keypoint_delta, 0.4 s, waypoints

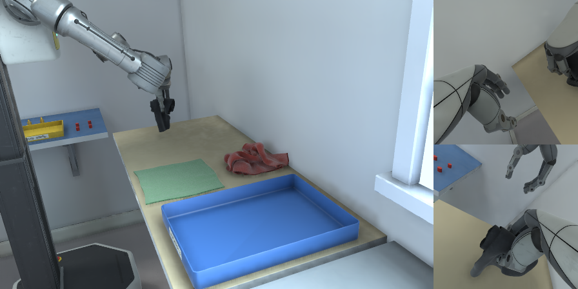R -271 451 1620, 0 100 1, -18 -1 98, 13, tips 15 31 135, 26 58 136, 6 61 135, -12 57 132. L -356 376 1774, 0 100 0, -94 0 -35, 50, tips 13 -17 134, 25 -84 135, 6 -84 136, -11 -84 131. Base. Camera 571, -2 37 93, 100 6 0

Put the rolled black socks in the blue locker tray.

R625485397488500513511500487t502517495i497490496m500496498r500497499 L511512475505502507501500493t500501500i500499500m500500500r500501500 B500500500
